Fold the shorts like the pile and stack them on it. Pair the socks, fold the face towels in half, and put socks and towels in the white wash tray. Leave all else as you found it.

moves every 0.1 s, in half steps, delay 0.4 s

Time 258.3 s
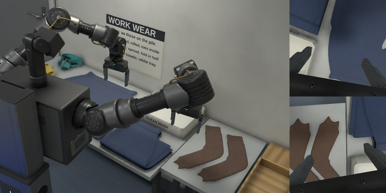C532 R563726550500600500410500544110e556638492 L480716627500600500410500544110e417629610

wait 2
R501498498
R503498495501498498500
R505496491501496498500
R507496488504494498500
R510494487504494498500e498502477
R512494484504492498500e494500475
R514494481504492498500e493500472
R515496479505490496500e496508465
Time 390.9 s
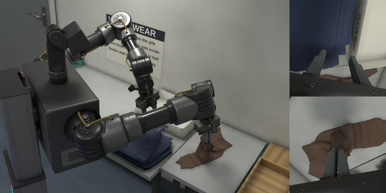C532 R595742554521597511413524456004e559652493 L525732581519597518569474567051e486634614

R499506497
R487520494
R480530490501500498500
R472538488
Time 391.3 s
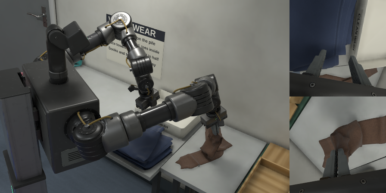C532 R602736558530594516416534457004e559651493 L525732581519597518569474567051e486634614

R470544484501500498500
R467546485501500498500e508516486
R467546485
R467542485501500498500
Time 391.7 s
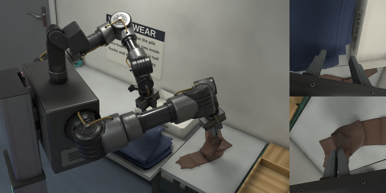C532 R599741556532593516417536458004e561653490 L525732581519597518569474567051e486634614

R470540484
R473532486501500498500
R472532485501500498500
R472532485502500497500
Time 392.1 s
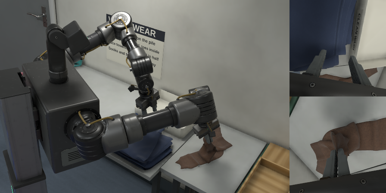C532 R592750553533593517417537458004e562657488 L525732581519597518569474567051e486634614

R472530485
R471530487501500498500
R471530487501500498500
R475526487500500496500
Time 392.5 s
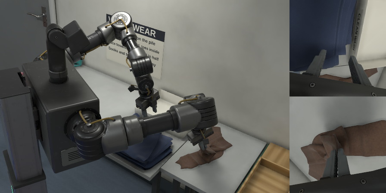C532 R588756551534592517418538458004e564661486 L525732581519597518569474567051e486634614

R477522488
R480516490502500497500e500504500
R485508493501500498530
R489496495496500507500
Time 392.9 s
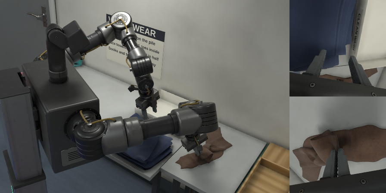C532 R582762548536592518418540459004e564664484 L525732581519597518569474567051e486634614

R490490496491500518536
R490486496487500525500
R490490494485500528514
R487488494486500531500
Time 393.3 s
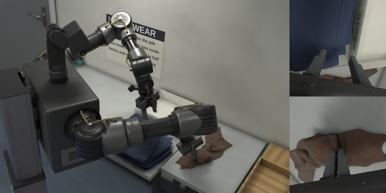C532 R578765546536591518418540459019e564665485 L525732581519597518569474567051e486634614

R488490493486500531506
R488490493486500531500
R489492495485500528500
R492494498490500520500
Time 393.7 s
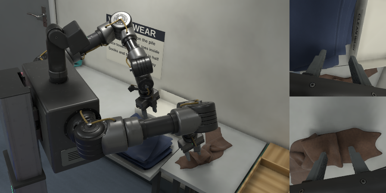C532 R576762545519598509413521456048e564662486 L525732581519597518569474567051e486634614

hold
hold
hold
R500512500502500497500
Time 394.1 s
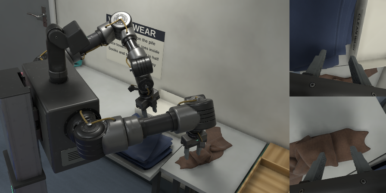C532 R575761544502600501411502455054e562662491 L525732581519597518569474567051e486634614

R501522503502500492500
R502528501504500490500
R502524501505500491500
R501520498504500493500
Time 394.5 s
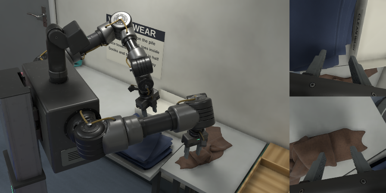C532 R574761544500600500411500455054e562663490 L525732581519597518569474567051e486634614

R500518500
R500516500
R500514500
hold
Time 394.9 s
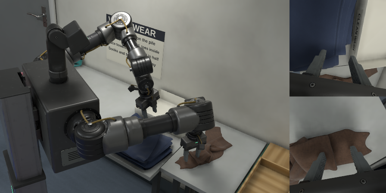C532 R575766544505600503411506455054e563666489 L525732581519597518569474567051e486634614

hold
hold
R500504500500500500495
hold
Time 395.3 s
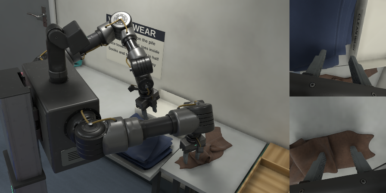C532 R575768544506600503411507455054e563668490 L525732581519597518569474567051e486634614

hold
hold
R500504500500500500495
hold
R500504500500500500495
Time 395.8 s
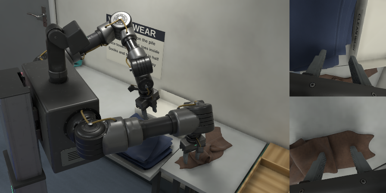C532 R575768544506600503411507455049e563668490 L525732581519597518569474567051e486634614

hold
R498504499499500502494
hold
hold
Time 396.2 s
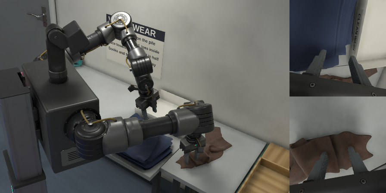C532 R575768544507600503411507455039e563668490 L525732581519597518569474567051e486634614

hold
R498504499500500500495
hold
hold
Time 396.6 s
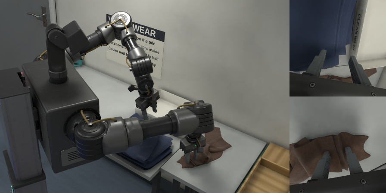C532 R575768544506600503411507455034e563668490 L525732581519597518569474567051e486634614

hold
R499506497499500502494
hold
hold
hold
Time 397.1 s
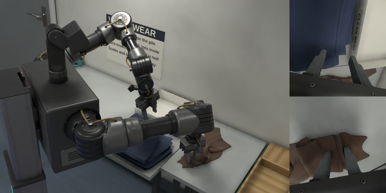C532 R575768544507600503411508455029e563668490 L525732581519597518569474567051e486634614

R498506499499500502495
hold
R498506499
hold
R498506499500500500481
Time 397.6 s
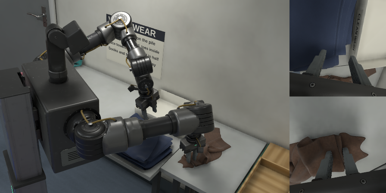C532 R575768544507600503411507455019e563668490 L525732581519597518569474567051e486634614

hold
R499506497
hold
hold
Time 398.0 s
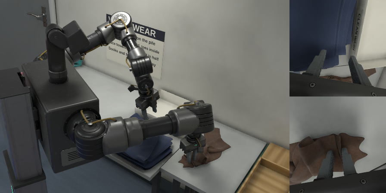C532 R575768544507600503411508455006e563668490 L525732581519597518569474567051e486634614

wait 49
R499500497
R501494498500500500500e500488500
R503486499
R502480501501500498500
R502474501
R503472502501500498500
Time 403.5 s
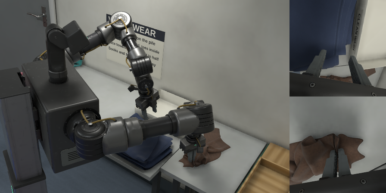C532 R575768544507600504411508455005e563667489 L525732581519597518569474567051e486634614

R503472502501500498500
R503470502500500496500
R508466502500498496500
R511462505501496494500
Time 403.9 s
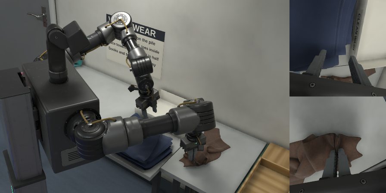C532 R575763544508600504411509455005e563663489 L525732581519597518569474567051e486634614

R519460507503496495500
R524456510504496493500
R530452512501496494500
R532448513501496494500
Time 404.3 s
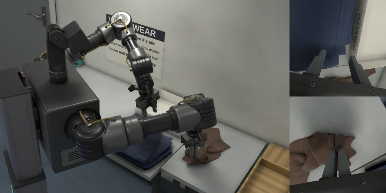C532 R576758545510599505412511454005e563659488 L525732581519597518569474567051e486634614

R536446515501496494500
R537444516502496492500e489462510
R536444518502494492500
R533444518502496492500
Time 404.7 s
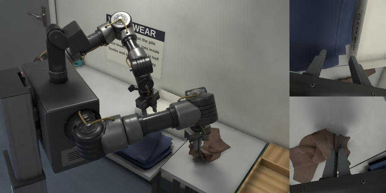C532 R581749547514599507414516452005e562653487 L525732581519597518569474567051e486634614

R528444520501496494500
R524444522501496494500
R520446521504490493500
R515446521504486493500
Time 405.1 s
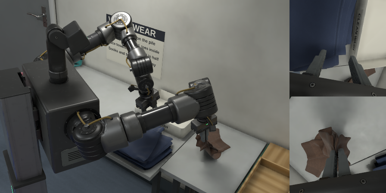C532 R589738550518598509416520450005e560647489 L525732581519597518569474567051e486634614

R510446522501484494500
R508444526501482494500
R505444529501482494500
R503444530502482492500
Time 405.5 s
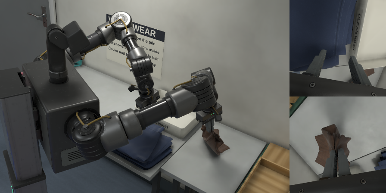C532 R593727554522597512419525447005e558641490 L525732581519597518569474567051e486634614

R500444531502482492500
R497444531503484495500
R496442533503484495500e475464518
R494446532501484494500e475466518
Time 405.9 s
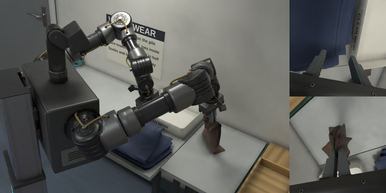C532 R595715560525596516428529437005e555635493 L525732581519597518569474567051e486634614

R495464523500488496500
hold
hold
R501500498
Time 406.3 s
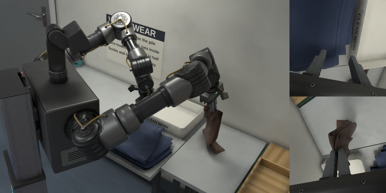C532 R594704566526594521437533430005e550629496 L525732581519597518569474567051e486634614

hold
hold
R500490500e501492498 L500490500e500492500
R500476500e501476498 L500476500e500476500
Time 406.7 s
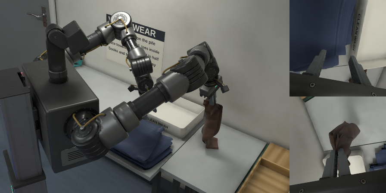C532 R594702567526594521439533428005e550628497 L525732581519597518569474567051e486634614

R500460500e501460498 L500460500e500460500
R498446499e498448499 L498448499e497448501
R498436499e497444498 L498438499e496442500
R500442500e498448499 L498442499e497446501
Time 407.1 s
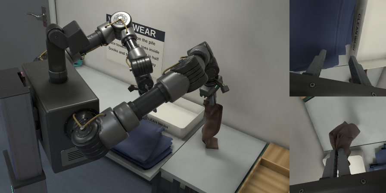C532 R594700568526594521439533428005e550627496 L525730581519597518569474567051e486632614

R500448500e498450499 L500446500e497450501
R500456500e500454500 L500456500e500456500
R500454500e501454498 L502456501e500454500
R499454502e501454498 L499454502e500454500
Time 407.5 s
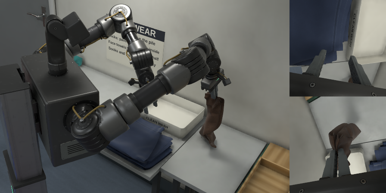C532 R594690567526594521439533428005e549616496 L525720581519597518569474567051e486621614

R500454500e501454498 L500454500e500454500
R498462499e504456498 L498462499e503460499
R500476500e504470498 L500478500e506474499
R500492500 L500492500
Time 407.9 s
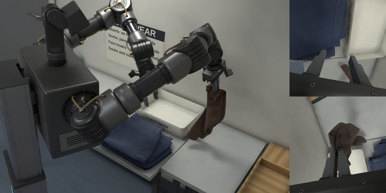C532 R594681567526594521439533428005e549607497 L525711581519597518569474567051e486612614

hold
hold
hold
hold
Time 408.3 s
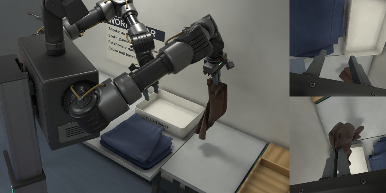C532 R594674567526594521439533428005e550601497 L525704581519597518569474567051e487607614

hold
hold
hold
hold
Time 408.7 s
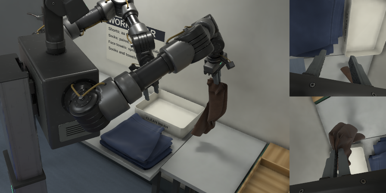C532 R594675567526594521439533428005e550601497 L525705581519597518569474567051e486607614

hold
hold
hold
hold
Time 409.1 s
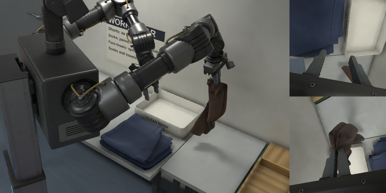C532 R594675567526594521439533428005e550601497 L525705581519597518569474567051e486607614

hold
hold
hold
hold
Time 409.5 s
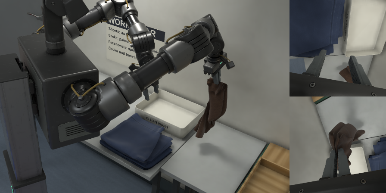C532 R594674567526594521439533428005e550601497 L525705581519597518569474567051e486607614

hold
hold
hold
hold
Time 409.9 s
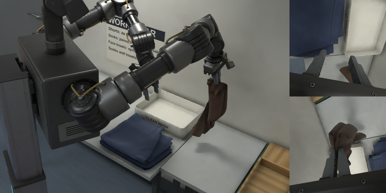C532 R594674567526594521439533428005e550601497 L525705581519597518569474567051e486607614

hold
hold
hold
hold
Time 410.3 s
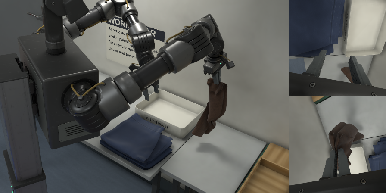C532 R594675567526594521439533428005e550601497 L525705581519597518569474567051e486607614

hold
hold
hold
hold
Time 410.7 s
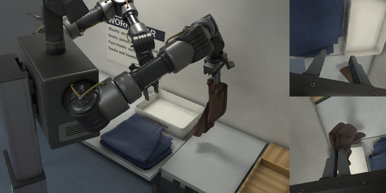C532 R594674567526594521439533428005e550601497 L525705581519597518569474567051e486607614

hold
hold
hold
hold
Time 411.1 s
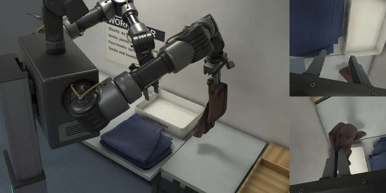C532 R594674567526594521439533428005e550601497 L525705581519597518569474567051e486607614

L508496510509512501500
L515492518519526500503
L520488524525534501500
L520488524526534500504
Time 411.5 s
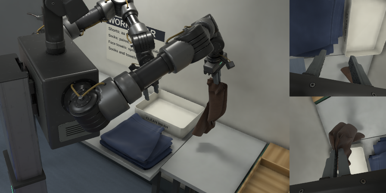C532 R594674567526594521439533428005e550601497 L525705581519597518569474567051e486607614

L522488525526534500500
L520490524523534500500
L520490524523534500500
L520488524523534500500
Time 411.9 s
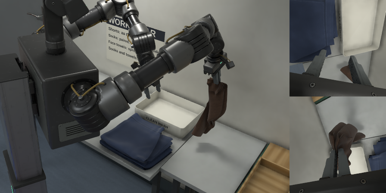C532 R594674567526594521439533428005e550601497 L528703585522594526580467551055e488604610

L521488523526534500500
L521488523526532500504e504490479
L522488521526532500500e503488480
L521488523523534500505e498490487
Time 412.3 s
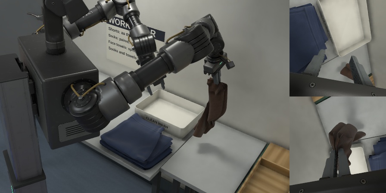C532 R594674568526594521439533428005e550601497 L532701590530588536589461522055e488603606

L521488523523534500500
L521488523523534500500
L522488521526534500500
L522488521526534500503
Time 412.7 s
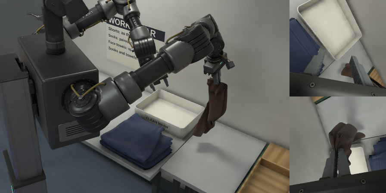C532 R594674567526594521439533428005e550601497 L537698594539582543591460494060e489601603

L522488521524534499500
L522486521523534500500
L521488520523532500500
L521488520523532500503
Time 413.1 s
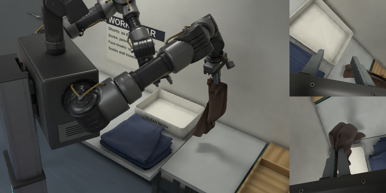C532 R594674568526594521439533428005e550601497 L541697598548575546588463470063e489600603

L522490518526534500500e492512532
L522488518526534500500e489518545
L522490518523534500500e484530561
L522488521523534500503e477526564
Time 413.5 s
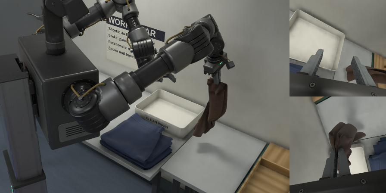C532 R594674568526594521439533428005e550601497 L546694603559567545577471443066e487600606

L521490520523534500500e473526563
L520488517524534499500e468530567
L521488515524534499500e464526567
L520488517523532500500e462516559
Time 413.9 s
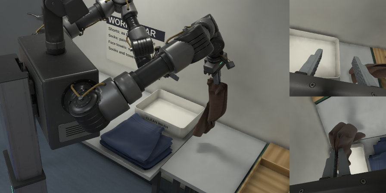C532 R594674567526594521439533428005e550601496 L550692606569560541561483422069e484605616

L514490511516522501500e472508537
Le487504518
L501498498501502498500
hold
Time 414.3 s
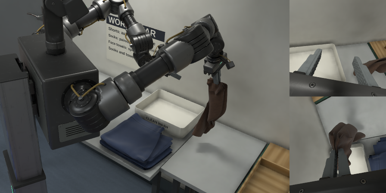C532 R594674567526594521439533428005e550601496 L554690610577554534542498409069e478609628

hold
hold
L501490503494496487500
L505480503490492475500
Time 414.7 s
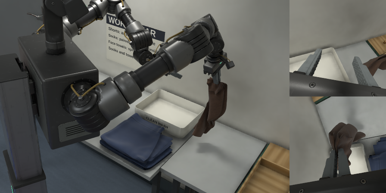C532 R594674567526594521439533428005e550601497 L555689610579553532538500407069e476610630

L507472504487490468500
L507472504487492468500
L506472506488492467500
L506472506488490467500e495518511
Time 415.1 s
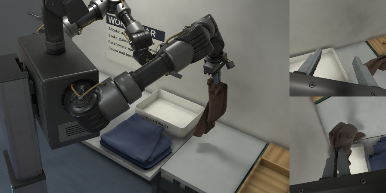C532 R594674567526594521439533428005e550601497 L556687611582547533540494409069e475611631

L506472506488490467500
L504472505487490468500
L504472505487490468500
L504472505488492469500
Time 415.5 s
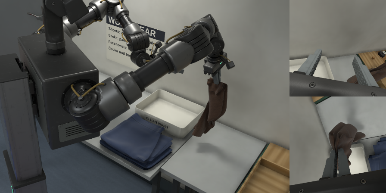C532 R594674567526594521439533428005e550601497 L557682612588534534542479412069e474615635

L502482504494494480500
hold
hold
L500500500
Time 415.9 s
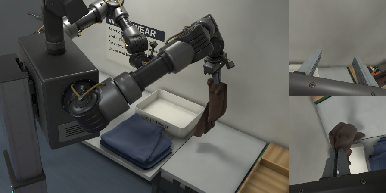C532 R594674568526594521439533428005e550601497 L558676613591516538541460418069e474617635

hold
hold
hold
L501498498
